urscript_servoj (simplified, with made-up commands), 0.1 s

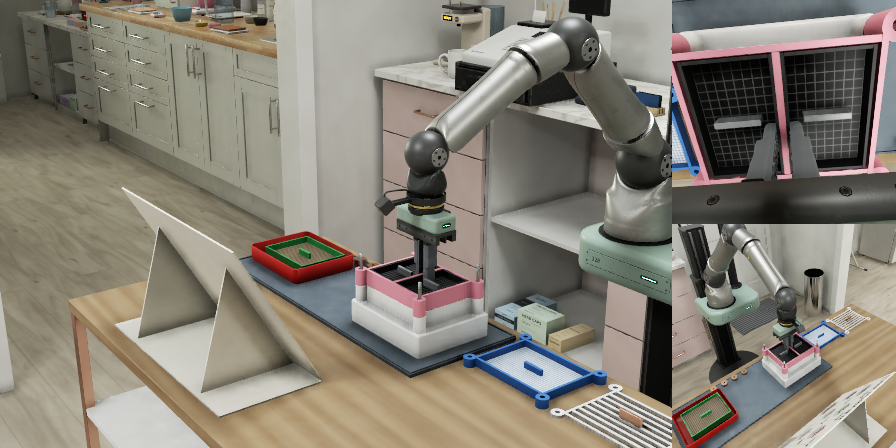R joints -6 39 -8 83 5 59 -3, 634 12 113, 0 -1 -100, 0 -100 1, 10. Torso joints 468. Base. Camera 1654 1273 771, -52 -79 -33, -83 56 -2
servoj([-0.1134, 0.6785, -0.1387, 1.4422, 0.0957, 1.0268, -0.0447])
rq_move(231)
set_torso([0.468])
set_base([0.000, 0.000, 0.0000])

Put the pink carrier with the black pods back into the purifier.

servoj([-0.1139, 0.6793, -0.1389, 1.4437, 0.0952, 1.0248, -0.0442])
rq_move(194)
